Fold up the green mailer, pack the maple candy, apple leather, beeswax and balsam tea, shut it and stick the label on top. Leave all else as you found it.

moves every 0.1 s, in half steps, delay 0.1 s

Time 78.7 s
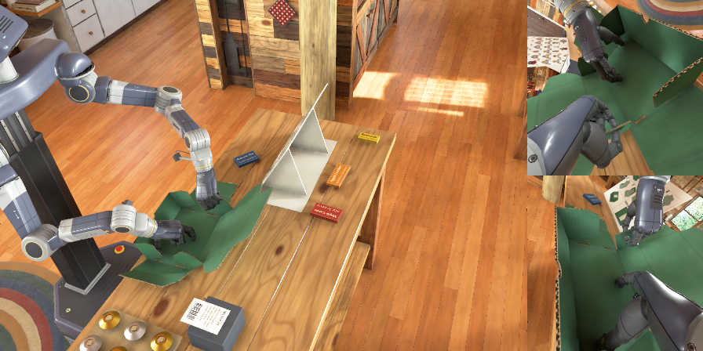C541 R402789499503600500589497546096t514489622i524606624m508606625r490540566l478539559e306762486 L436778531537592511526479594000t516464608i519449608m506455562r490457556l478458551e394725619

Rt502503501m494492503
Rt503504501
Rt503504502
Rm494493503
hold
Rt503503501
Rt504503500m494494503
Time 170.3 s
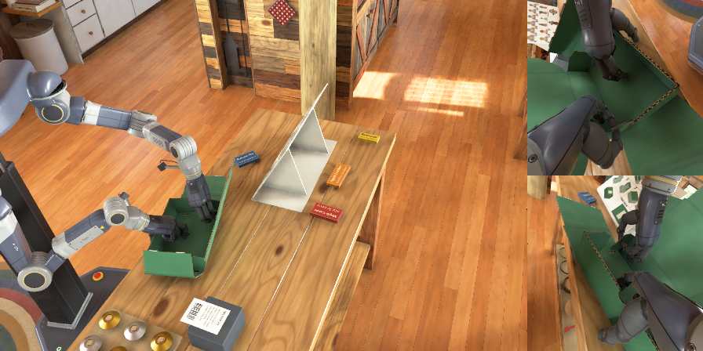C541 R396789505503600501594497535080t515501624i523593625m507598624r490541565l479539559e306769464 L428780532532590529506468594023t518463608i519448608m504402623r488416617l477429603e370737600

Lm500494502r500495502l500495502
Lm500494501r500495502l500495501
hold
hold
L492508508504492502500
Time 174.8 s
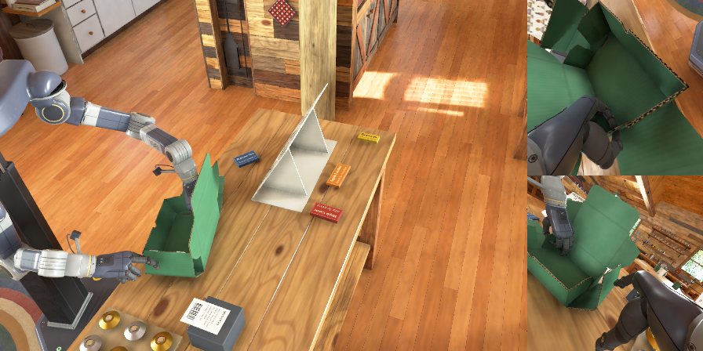C541 R385769460540591514590459513096t515488623i523601626m506606625r490540566l479539560e284772480 L424784533529590533499466594026t518463608i519448606m505396627r488396621l475410607e367740601

R511502564480504494500
R509500570474508491500i500505498
R509502570476514490500i501506498
R509502564484520488500i501507498e451486541
R513504552496522488500i501507498e465486537
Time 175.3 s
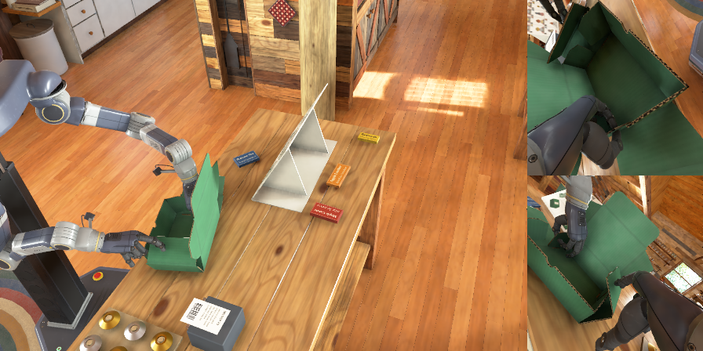C541 R388770477547588492588454512096t515488623i523605624m506606625r490540566l479539560e272769489 L424784533529590533499466594026t518463608i519448606m505396627r488396621l475410607e367740601

R519504538504524490500e484492524
R527504525504518496500
R538502513502512500500i501501500
R540504503500506504500i501501500
R536506501500502506500
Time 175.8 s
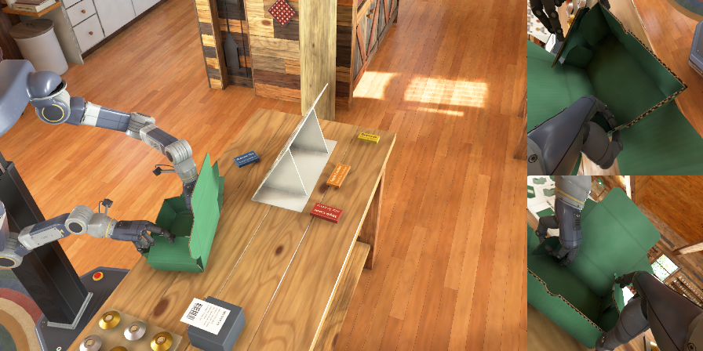C541 R396770483549586487587451498096t515487622i524609623m506606625r490540566l479539560e277770485 L424784533529590532499466594026t518463608i519448606m505395627r488396621l475410607e367740601

R526506505500498506500i500498501
R516508510498496510500t501501501
R510508514494494516500
R508508516492490520500i500499500
R506510512492486522500
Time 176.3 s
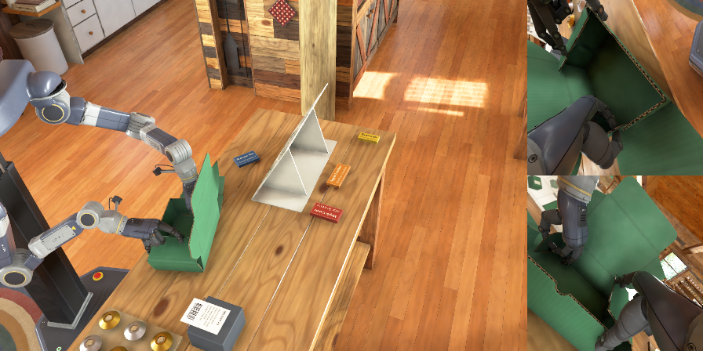C541 R400772485539591485592461504096t515486622i524607624m506606625r490540566l479539560e291771468 L424784533529590532499466594026t518463608i519448606m505395627r488396621l475410607e367740602

R502514508492484522500t501503500
R500510504494488514500t501503501i500499501
Rt500502500
Rt502500500
Rt501500500
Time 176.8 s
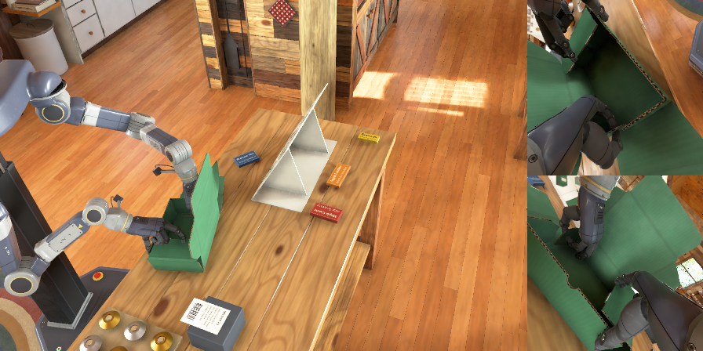C541 R399774486531594484595471513096t516489623i524606624m506606625r490540566l479539560e297770462 L424784533529590532499466594026t518463608i519448606m505395627r488396621l475410607e367740602

Rt499500500
Rt500500499
R504502500t499501499
Rt500502500m501500500
R502502502t501504501
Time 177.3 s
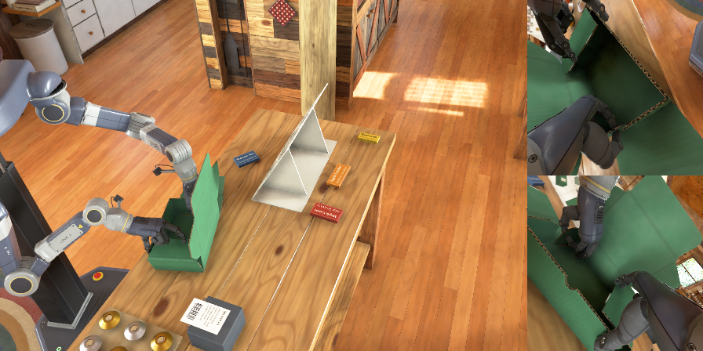C541 R400774486531594484595471513096t517488622i524606624m506606625r490540566l479539560e297770462 L424784533529590532499466594026t518463608i519448606m505396627r488396621l475410607e367740602

Rt500505501
Rt501504501
Rt499503501
Rt499503501
hold
Rm500499501
Rt499502500
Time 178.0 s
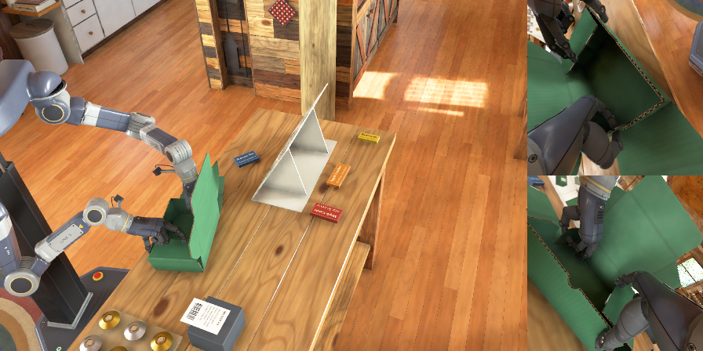C541 R400774487531594484595471513096t516491623i524606624m507607625r490540566l479539560e297770462 L424784533529590532499466594026t518463608i519448606m505396627r488396621l475410607e367740602

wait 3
Rm500499500
hold
Rt499502500
Rt498502500
Rm499499499
hold
hold
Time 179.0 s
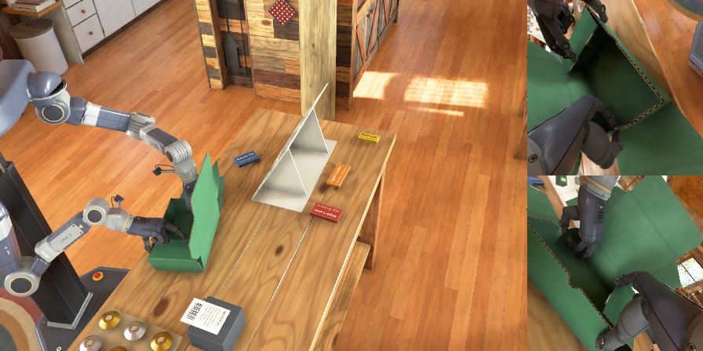C541 R400774487531594484595471513096t515491622i524606624m506606625r490540566l479539560e297770462 L424784533529590532499466594026t518463608i519448606m505396627r488396621l475410607e367740602

hold
hold
Rm501500501
hold
hold
hold
Rt499501500
Rm501499500
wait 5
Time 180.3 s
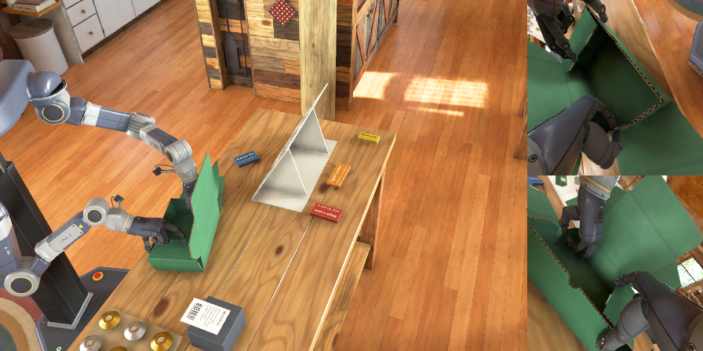C541 R400774487531594484595471513096t515490622i524606624m507606625r490540566l479539560e297770462 L424784533529590532499466594026t518463608i519448606m505396627r488396621l475410607e367740602

hold
hold
Rm500499500
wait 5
Rt500501501
Rm499499501
hold
Rt500502500
hold
R502504498500500504500
R504508494500498510500m501500500
R504510494498498512500e527490473
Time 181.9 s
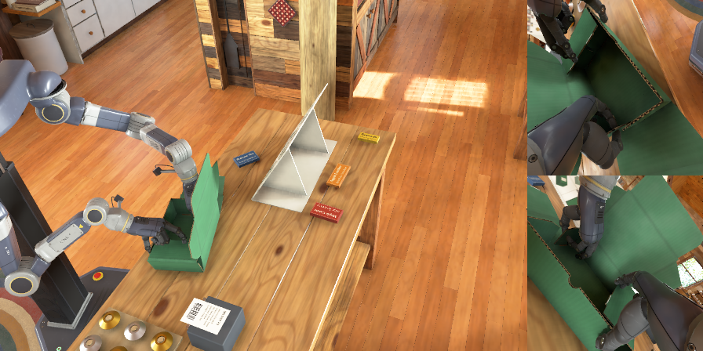C541 R400775486529594484595473513096t516491622i524606624m506606626r490540566l479539560e299769460 L424784533529590532499466594026t518463608i519448606m505395627r488396621l475410607e367740602

R502510494496498510500t499501500
R492512492498492508500t498501500m500499500
R480512490502482506500
R474512483504470506500t499499501
R474510477504462504500t500497501m500492502
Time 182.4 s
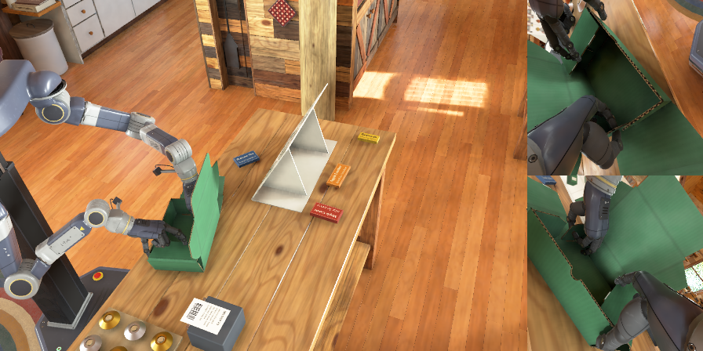C541 R398776484526596486595478524096t515492622i524607624m506613624r490540566l479539560e296769459 L424784533529590532499466594026t518463608i519448606m505395627r488396621l475410607e367740602

R482508482504470502500t500497500i499498501m501489502
R492508490502486502500m501488502
Ri498495502m501488502
Rm501488502
Ri499495502m501487503
